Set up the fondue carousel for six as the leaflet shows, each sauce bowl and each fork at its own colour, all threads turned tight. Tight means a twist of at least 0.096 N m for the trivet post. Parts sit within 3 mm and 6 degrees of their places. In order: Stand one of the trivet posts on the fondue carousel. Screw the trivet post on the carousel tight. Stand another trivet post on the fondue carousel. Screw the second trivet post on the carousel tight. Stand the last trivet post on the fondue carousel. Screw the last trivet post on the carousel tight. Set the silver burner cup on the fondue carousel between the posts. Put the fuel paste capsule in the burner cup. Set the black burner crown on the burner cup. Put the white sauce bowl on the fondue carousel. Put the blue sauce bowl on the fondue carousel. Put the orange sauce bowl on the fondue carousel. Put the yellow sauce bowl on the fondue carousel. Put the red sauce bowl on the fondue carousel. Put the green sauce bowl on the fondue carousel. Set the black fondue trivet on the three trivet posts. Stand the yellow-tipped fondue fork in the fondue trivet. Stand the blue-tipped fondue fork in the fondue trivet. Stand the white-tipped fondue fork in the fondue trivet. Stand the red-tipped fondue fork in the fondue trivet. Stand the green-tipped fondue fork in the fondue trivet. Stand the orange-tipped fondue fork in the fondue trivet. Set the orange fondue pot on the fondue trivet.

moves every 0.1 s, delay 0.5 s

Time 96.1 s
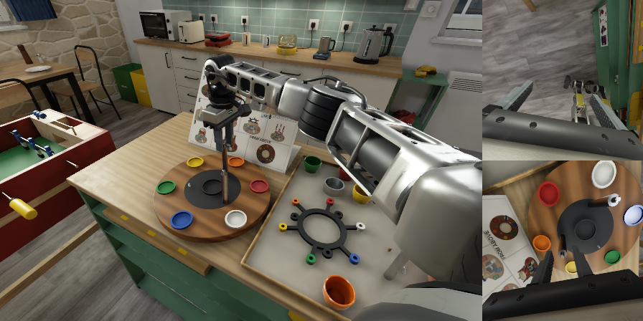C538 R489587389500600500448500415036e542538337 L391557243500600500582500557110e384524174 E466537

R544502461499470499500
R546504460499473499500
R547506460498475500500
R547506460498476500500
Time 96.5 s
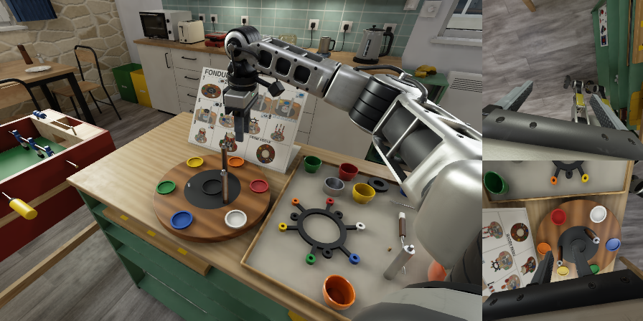C538 R508575373500600501479501402039e567537334 L391557243500600500583500557110e384524174 E466537

R546506459499477500500
R546506459499477500500
R547505460499476500500
R547505460499476500503e534485439
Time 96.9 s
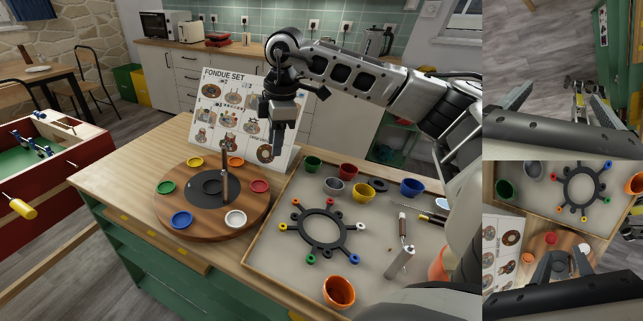C538 R525576358500600501515501401039e590536322 L391557243500600500582500557110e384524174 E466537

R545506460499473500500
R543507462500471500500
R542508464500473499500
R540509466499477499500e507493435
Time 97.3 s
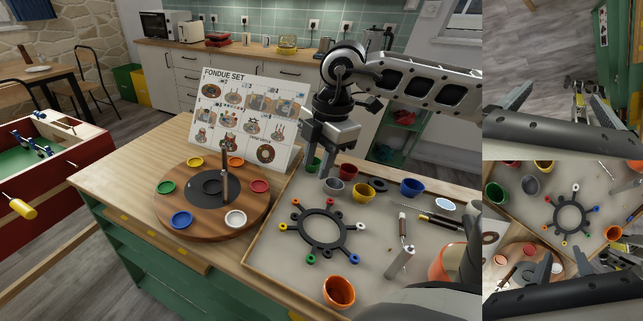C538 R548579339500600500552500415039e609529300 L391557243500600500582500557110e384524174 E466537

R537514469499483500500e501498440
R532518472500488500500
R520519482500493500500
R508518493
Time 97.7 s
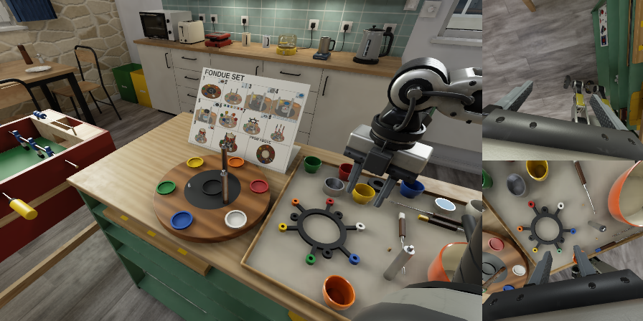C538 R565582324500600501579501438042e618524271 L391558243500600500583500557110e384524174 E466537

R502512499499499499500
hold
R500500500500500500500
hold
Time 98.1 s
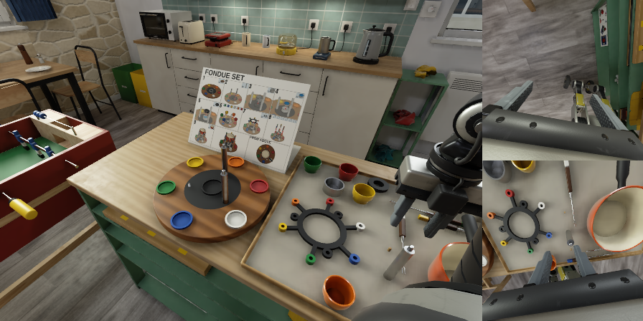C538 R579588311500600500591501458042e618523250 L391557243500600500582500557110e384524174 E466537

hold
hold
hold
R500507500
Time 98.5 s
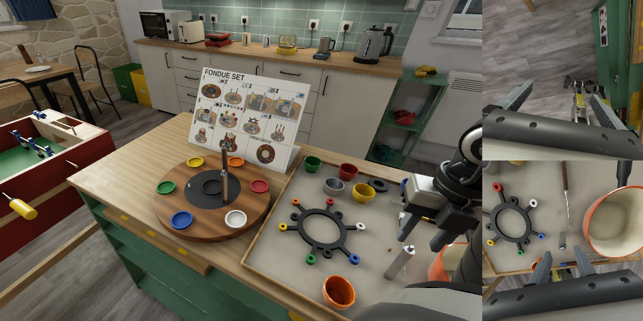C538 R580592310500600500592500460042e618523250 L391558243500600500582500557110e384524174 E466537

R500515501
R500522501e502505506
R500526501
R500525500
R501520500
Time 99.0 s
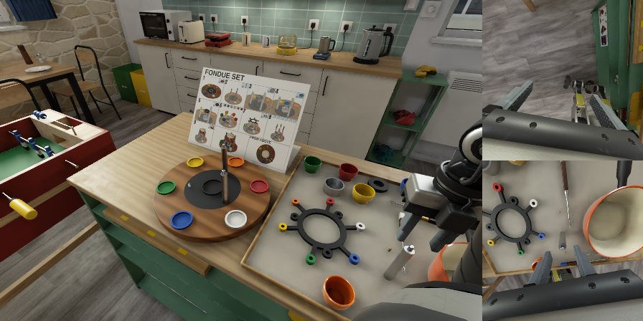C538 R581592310500600500591500460042e618523250 L391558243500600500582500557110e384524174 E466537

R500514500
R500510500
R500505500
hold
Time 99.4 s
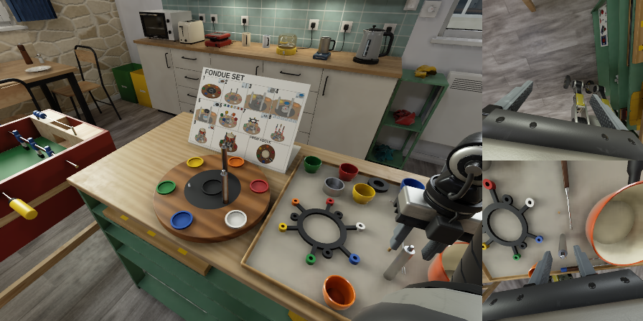C538 R580602311500600500591500460042e618524254 L391557243500600500583500557110e384524174 E466537

hold
R500500500500500500460
R500500500500500500460
R500500500500500500463
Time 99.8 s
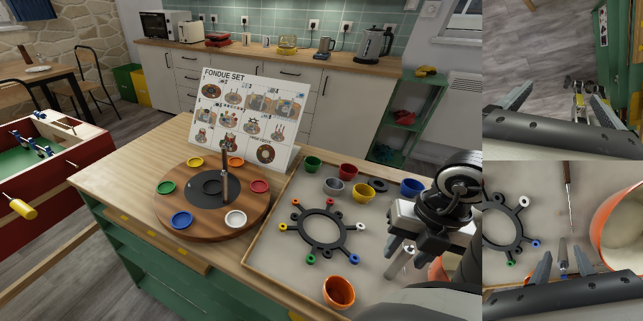C538 R581608311500600500591500460042e619525256 L391557243500600500582500557110e384524174 E466537

hold
hold
hold
R500490500
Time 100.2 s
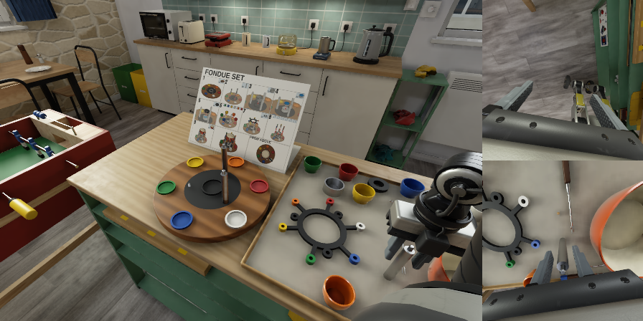C538 R581608311500600500591500460017e619525256 L391557243500600500582500557110e384524174 E466537

R498479501500498500500e500499490
R490470506500492500500
R481467513500485500500
R472475521500479500500
R468486526500475500500
R471493525500470500500e498509546
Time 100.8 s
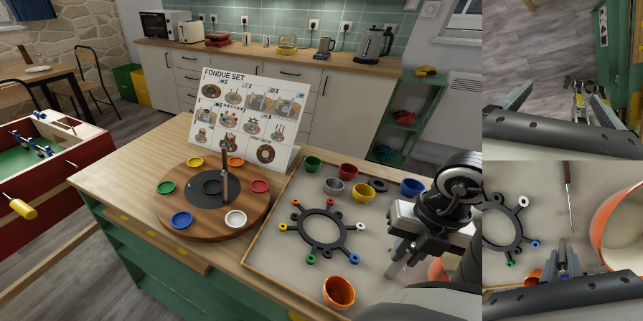C538 R581605311500600500592500460017e618524254 L391557243500600500583500557110e384524174 E466537

R475496521500466500500e495509540
R474498523500464500500e493508541
R470499526500464500500e488507546
R467499529500464501500e483509548
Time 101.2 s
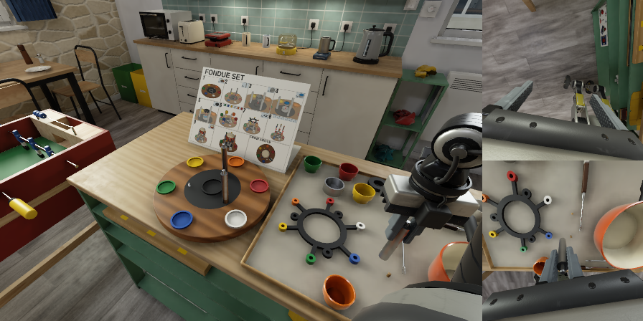C538 R571593317500600500599500484017e619525268 L391557243500600500582500557110e384524174 E466537

R465499529500464501500
R465498529501464500500
R465498528501464500500
R465499527500464500500
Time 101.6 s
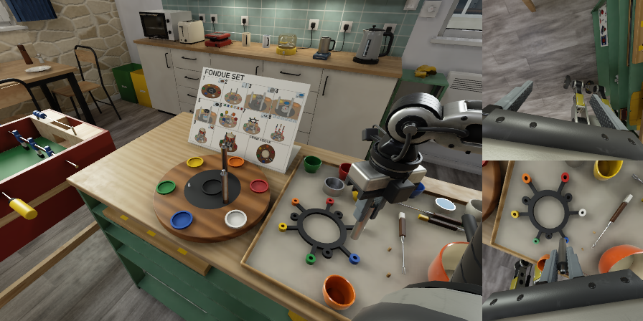C538 R559592328500600500594500534017e615529287 L391557243500600500583500557110e384524174 E466537

R466499526500464500500
R466499524501463501500
R466498522501463501500
R467498521501464500500
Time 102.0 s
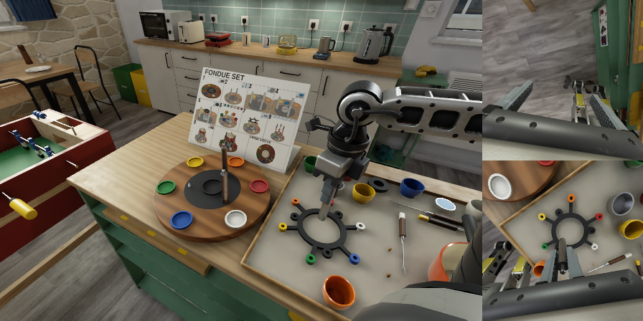C538 R544591340500600500563500578017e605533306 L391557243500600500583500557110e384524174 E466537

R467498521500464500500e468502523
R463499522500464500500e463501523
R458498523501463500500e459501522
R452498522501463500500e453500521
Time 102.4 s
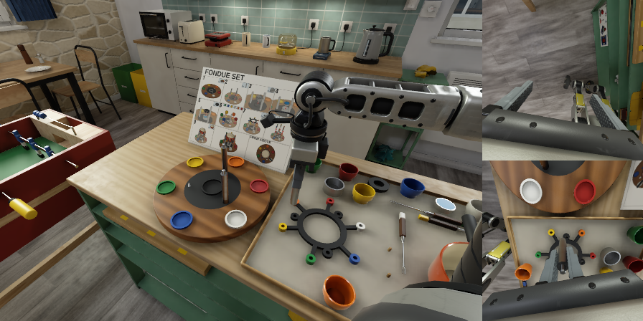C538 R528591352500600500506500600017e592536320 L391557243500600500582500557110e384524174 E466537

R448497522500464501500
R447498519500464501500
R448498516501463501500
R450498512501463500500
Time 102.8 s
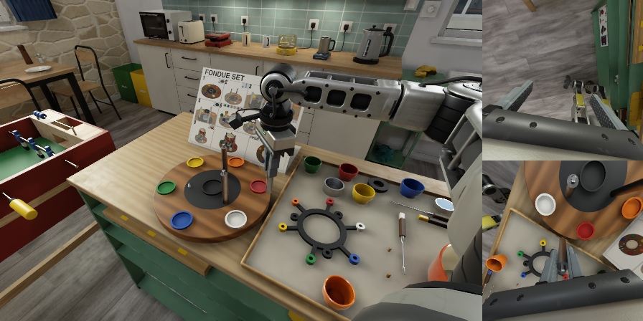C538 R514591360500600499459501591017e576537330 L391558243500600500582500557110e384524174 E466537

R452498508501464500500
R459499506501464501500
R467503505501464501500
R467511508500468500500
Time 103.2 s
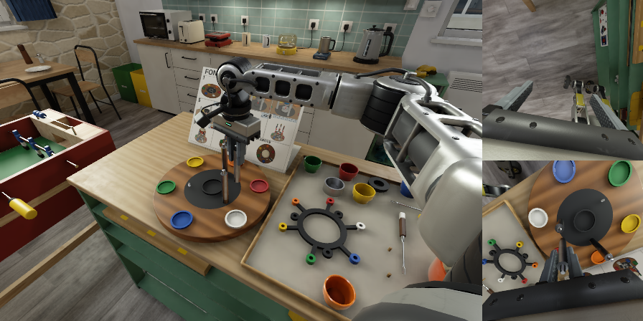C538 R492589369500600499418500557017e553537337 L391557243500600500582500557110e384524174 E466537

R464518510500473500500
R475520507501483500500
R491518503501493500500
R500511501
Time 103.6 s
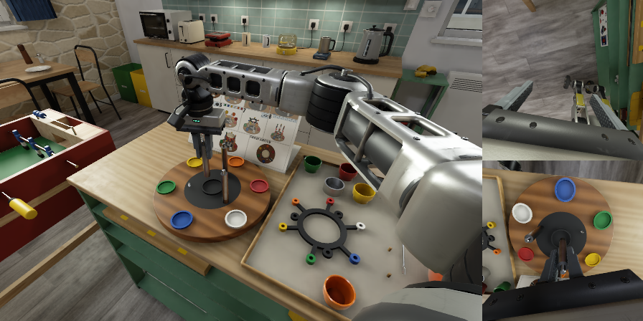C538 R473589373500600500400500506017e533536336 L391557243500600500583500557110e384524174 E466537

hold
hold
hold
hold
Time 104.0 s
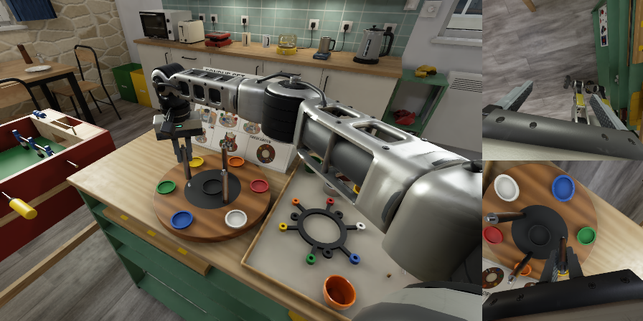C538 R461596376500600500404500473017e518539332 L391557243500600500583500556110e384524174 E466537

hold
hold
R500500500
R500502500
R500504500
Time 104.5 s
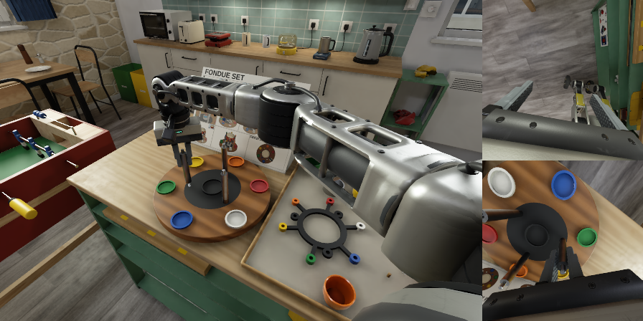C538 R461598376500600500404500472017e518540332 L391557243500600500583500557110e384524174 E466537

R500505500
R500505500
R500505500
R500506500
R500505500
hold
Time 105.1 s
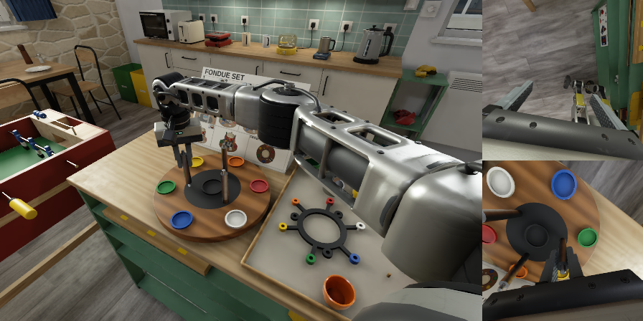C538 R461600376500600500404500473017e518540332 L391557243500600500582500557110e384524174 E466537

R500500500
hold
hold
hold
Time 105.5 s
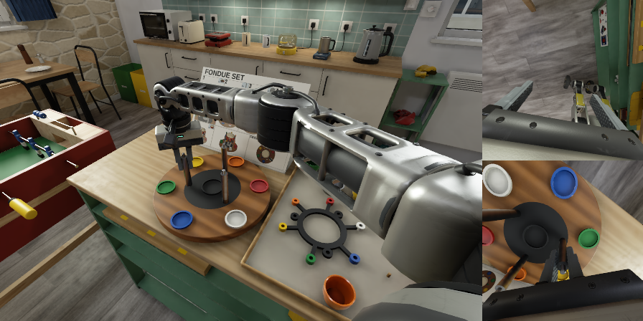C538 R461602376500600500404500473017e518541331 L391557243500600500582500557110e384524174 E466537

R500500500500523500500
R500500500500546500500
R500500500500554500500
R500500500500555500500
R500500500500555500500
R500500499500555500500
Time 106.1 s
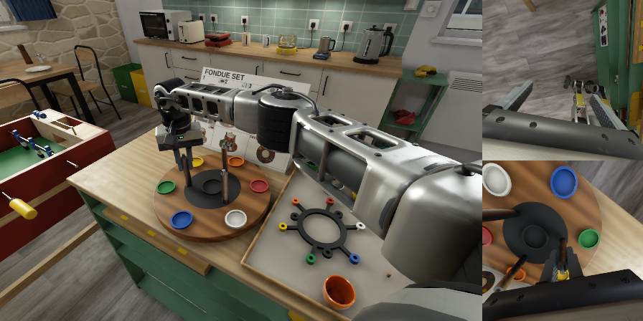C538 R461602376500600500401500485017e517541331 L391557243500600500582500557110e384524174 E466537

R500500499500555500500
R501500499499556500500
R501500499499556500500
R501500499500555500500
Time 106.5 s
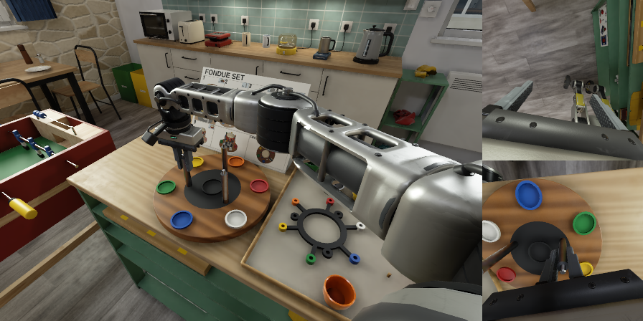C538 R461602376500600500422500562017e517542331 L391557243500600500582500557110e384524174 E466537

R500500499500555500500
R500500499499555500500
R500500499500555500500
R500500498500556500500
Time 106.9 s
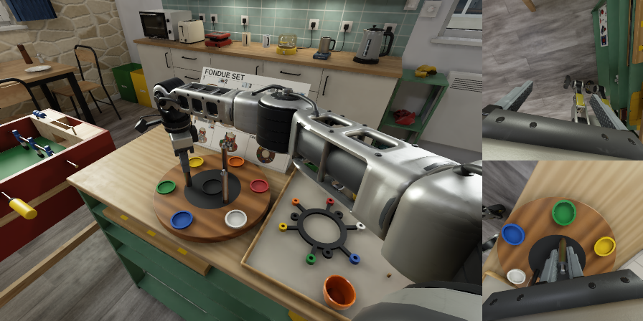C538 R461602376500600500483500598017e517542331 L391557243500600500582500557110e384524174 E466537

R500500498500556500500
R500500498500555500500
R500500498500555500500
R500500498500555500500
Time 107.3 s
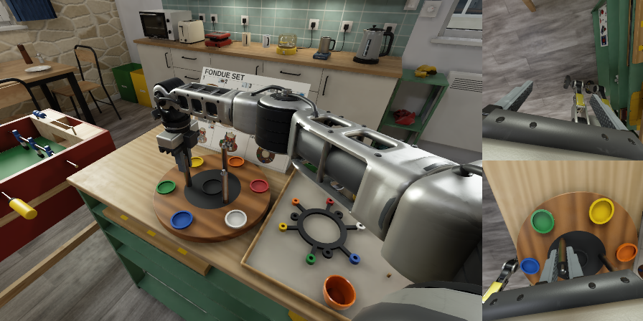C538 R461602376500600500560500580017e517542331 L391557243500600500582500557110e384524174 E466537

R500500498500555500500
R500501498500555501500
R499501498500555501500
R499501498499555500500
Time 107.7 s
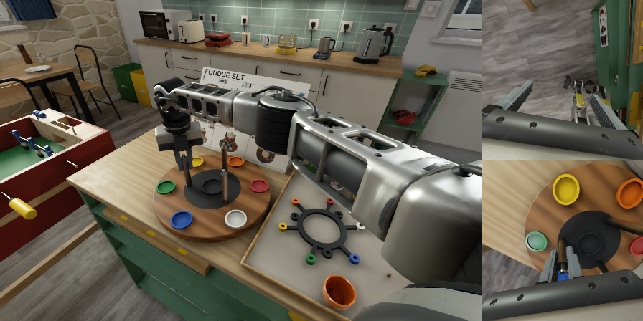C538 R461602376500600500600500499017e517542331 L391557243500600500583500557110e384524174 E466537

R499501499499555500500
R499501499500556501500
R499501499500556501500
R499501499500552501510
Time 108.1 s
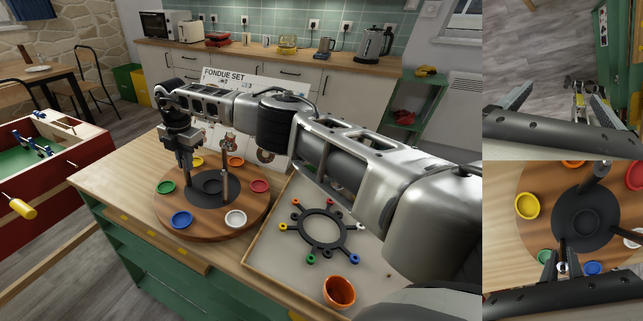C538 R461602376500600500567500426017e517543331 L391557243500600500583500557110e384524174 E466537

R499501499500532501500
R500500500500512500500
hold
R500500500500496500500
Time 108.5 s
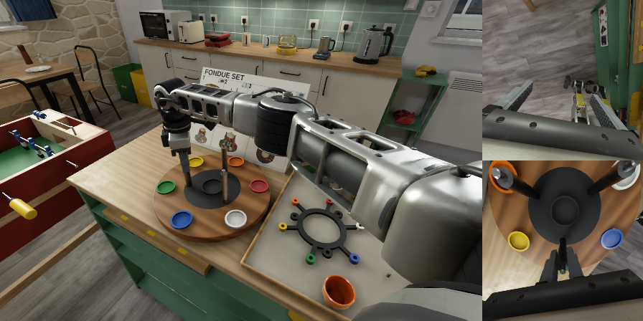C538 R461602376500600500501500400017e517543331 L391557243500600500583500557110e384524174 E466537

R500500500500476500500
R500500500500456500500
R500499501500446500500
R500500500500444500500
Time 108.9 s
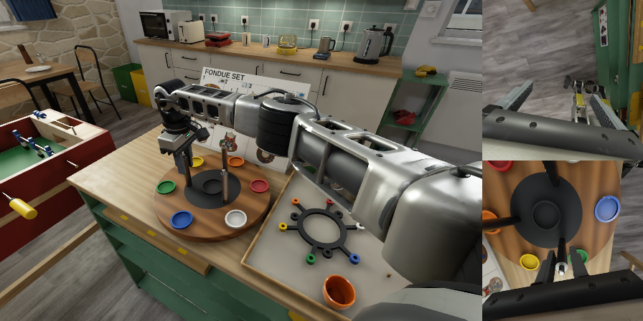C538 R461602376500600500462500408027e518543331 L391557243500600500582500557110e384524174 E466537

R499500500500444500500
R500500500500445500500
R500500500500445500500
R500500500500444500500
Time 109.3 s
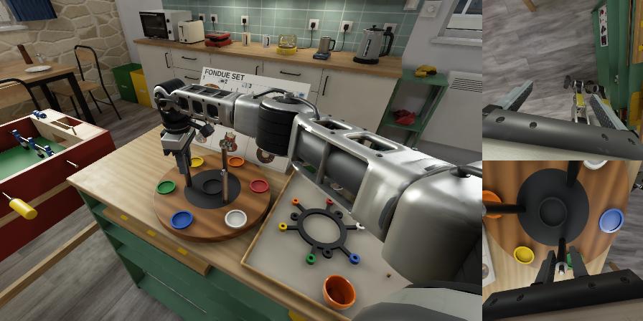C538 R461602376500600500505500400027e518543331 L391557243500600500582500557110e384524174 E466537

R499500500500444500500
R500500500500444501500
R500500500500444501500
R500500501501445500500
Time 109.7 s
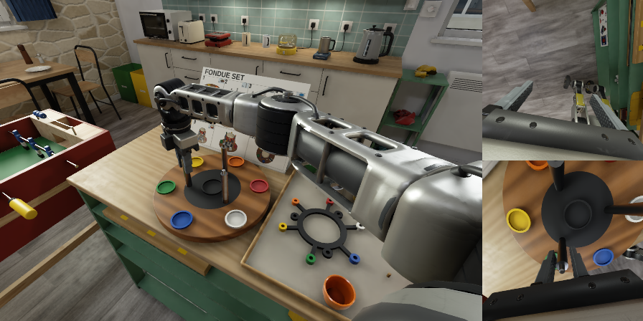C538 R461602376500600500577500436027e517543331 L391557243500600500583500557110e384524174 E466537

R500500500501445500500
R500500499500444500500
R500500500500444500500
R500500500500445500500
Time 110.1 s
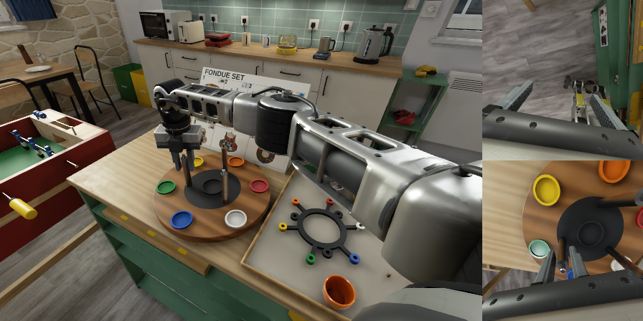C538 R461602376499600500599501515027e518542331 L391557243500600500583500557110e384524174 E466537

R500500500500445500500
R500500500500444500500
R500500500500444500500
R500500500500444500500
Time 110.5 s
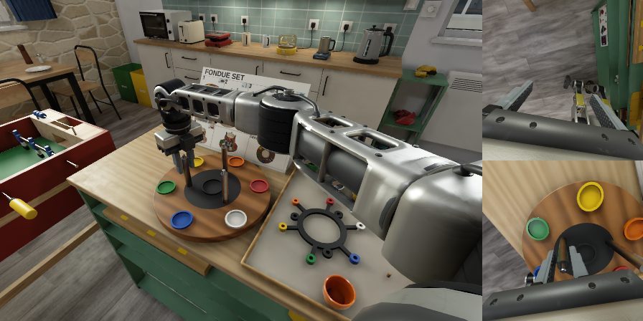C538 R461603376500600500547500588027e518542331 L391557243500600500582500557110e384524174 E466537

R500500500500444500500
R500500500500445500500
R500500500500445500500
R500500500500444500500
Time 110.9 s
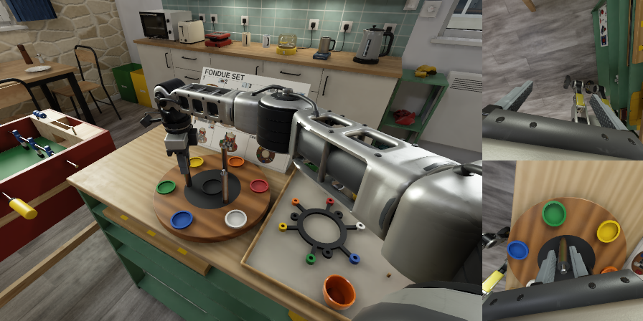C538 R461603376500600500476500597027e517542331 L391557243500600500582500557110e384524174 E466537

R500500500500444500500
R500500500500448500500
R500500500500468500500
R500500500500488500500
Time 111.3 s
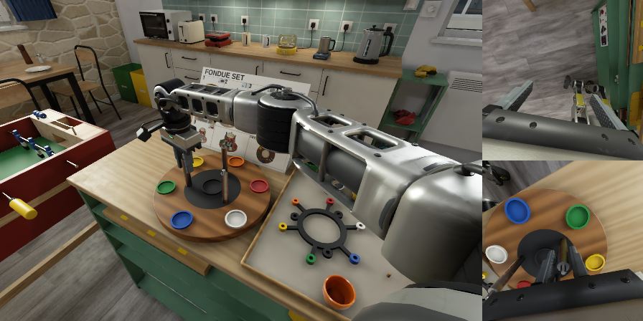C538 R461602376500600500412500548027e517541331 L391557243500600500583500557110e384524174 E466537

hold
hold
R500500500500501500473
hold
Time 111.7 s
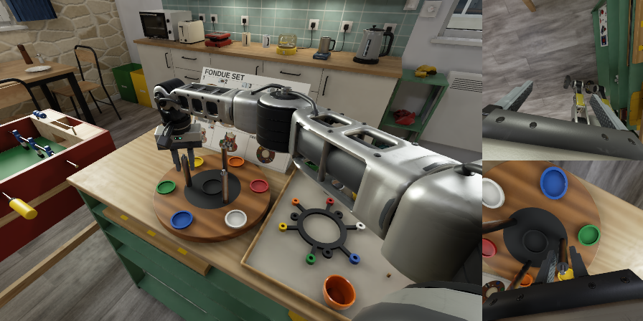C538 R461602376500600500404500471027e517541331 L391557243500600500582500557110e384524174 E466537

hold
hold
R500500500500504500500
R500500500500523500500
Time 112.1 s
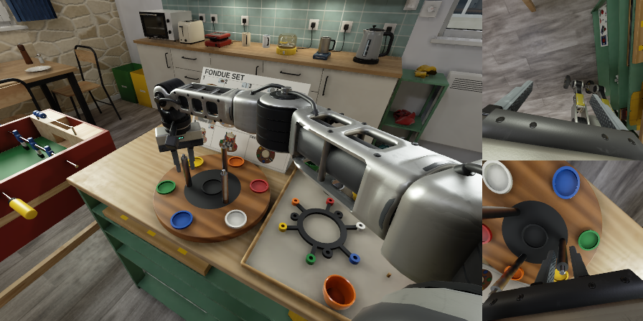C538 R461602376500600500405500469027e517541331 L391557243500600500582500557110e384524174 E466537

R500500500500544500500
R500500500500553500500
R500500500500555500500
R500500500500556500500
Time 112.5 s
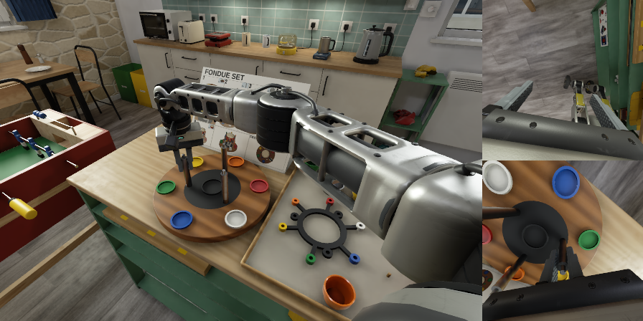C538 R461602376500600500405500470017e517541331 L391557243500600500582500557110e384524174 E466537

R500500500500556500500
R501500500500556500500
R501500500500556500500
R501500499500555500500
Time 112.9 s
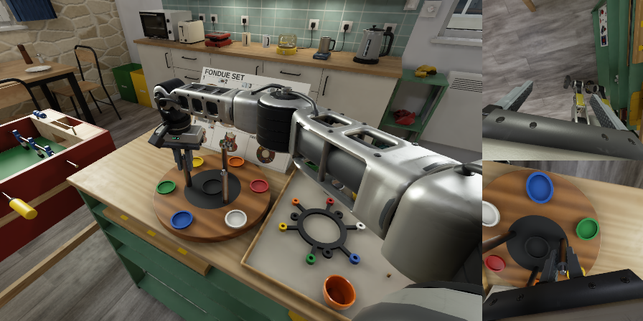C538 R461602376500600500409500542017e517541331 L391557243500600500582500557110e384524174 E466537

R501500499500555500500
R501500499500556500500
R501500499499556500500
R501500498499556500500
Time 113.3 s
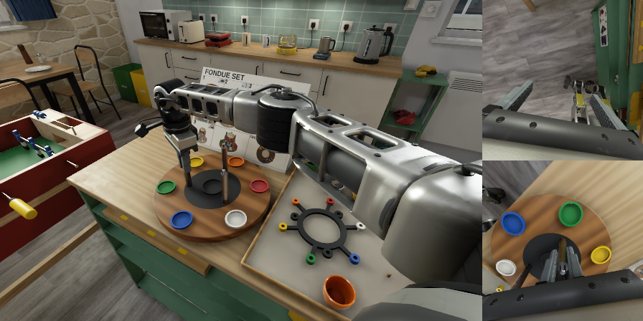C538 R461602376500600500461500592017e517542331 L391557243500600500582500557110e384524174 E466537

R501500498500556500500
R501500498499555500500
R501500498499555500500
R501500498499556500500
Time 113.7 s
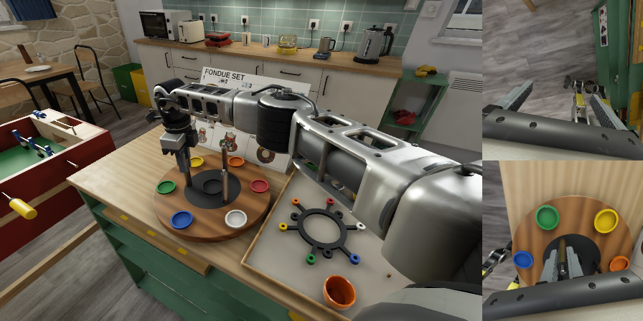C538 R461603376500600500542500591017e517542331 L391557243500600500582500557110e384524174 E466537

R500500497499556500500
R500500497499555500500
R500500497499555501500
R500500498499556501500
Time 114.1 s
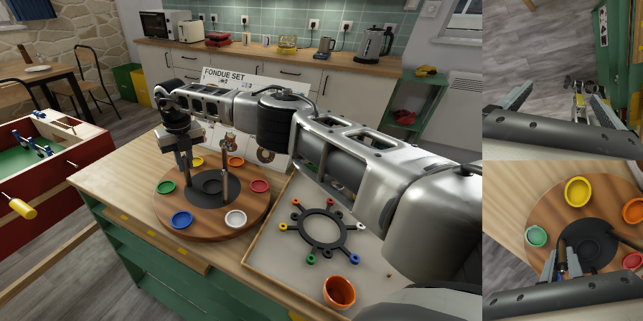C538 R461603376500600500595500531017e517542331 L391557243500600500582500557110e384524174 E466537

R499500498499556500500
R499500498500555500500
R499500498500555501500
R499501498500556501500
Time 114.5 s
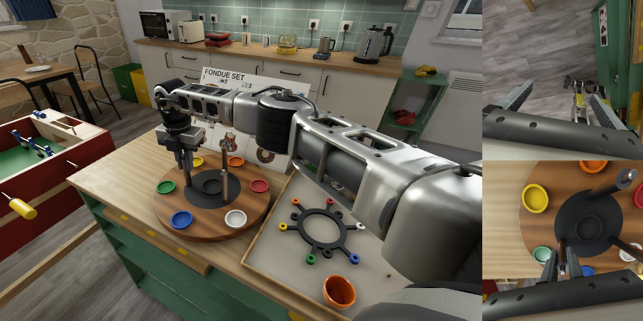C538 R461603376500600500587500450017e517542331 L391557243500600500582500557110e384524174 E466537

R499501499500552501510
R499500499500532501500
R499500500500508501500
R500500500500479500500
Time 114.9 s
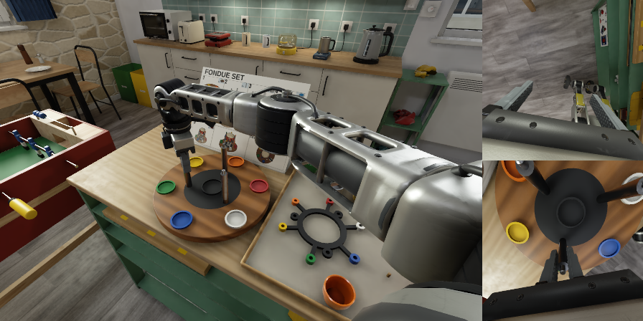C538 R461603376500600500522500402017e517543331 L391557243500600500582500557110e384524174 E466537

R500500500500456500500
R499499500500446500500
R500500500500444500500
R500500500500444500500
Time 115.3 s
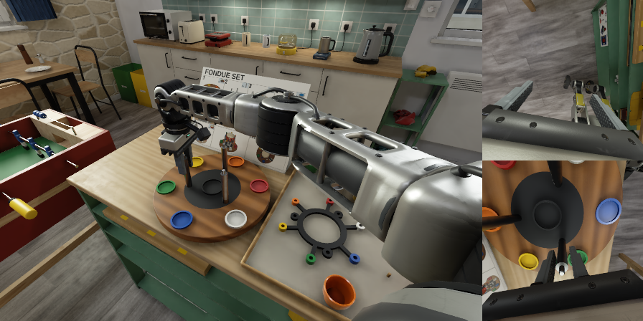C538 R461603376500600500463500407027e518543331 L391557243500600500583500557110e384524174 E466537

R500500501501445500500
R500500500501445500500
R500500500500444500500
R500500500500444500500
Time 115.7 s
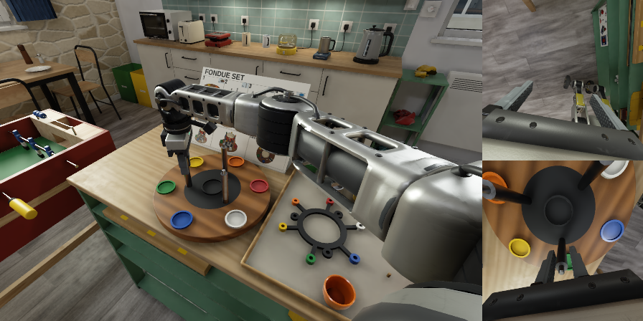C538 R461603376500600500526500403027e517543331 L391557243500600500582500557110e384524174 E466537

R500500500500444500500
R500500500500444500500
R500500500500445500500
R500500500500445500500
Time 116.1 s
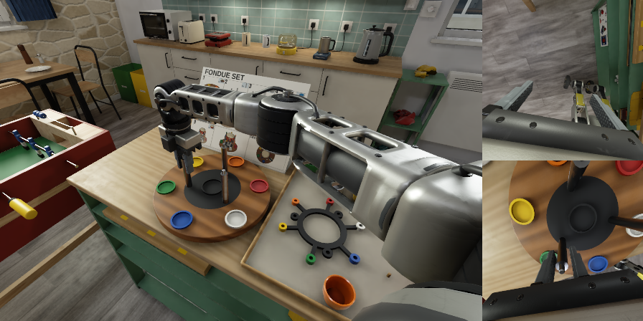C538 R461603376500600500589500454027e518542331 L391557243500600500583500557110e384524174 E466537

R500500500500444500500
R500500500500444500500
R500500500500444501500
R500500500500444501500
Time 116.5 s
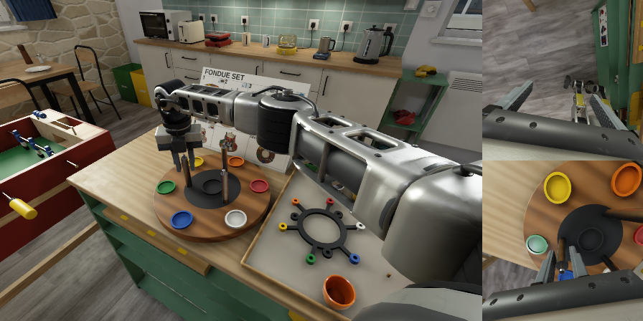C538 R461603376500600500590500544027e517542331 L391557243500600500582500557110e384524174 E466537

R500500500500445500500
R500500500500445500500
R500500500500444500500
R500500500501444500500
